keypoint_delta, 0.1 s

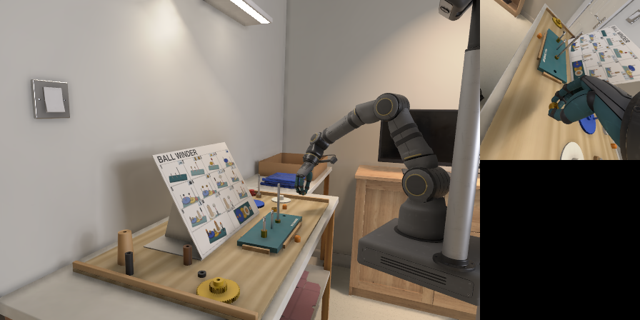R 250 306 1191, 0 100 1, -77 0 -63, 10, tips 13 27 104, 21 49 105, 5 49 106. Base. Camera 391, 0 15 99, 100 -1 0

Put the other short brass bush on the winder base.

R494494480491501495509501503t501511496i499496499m500494497
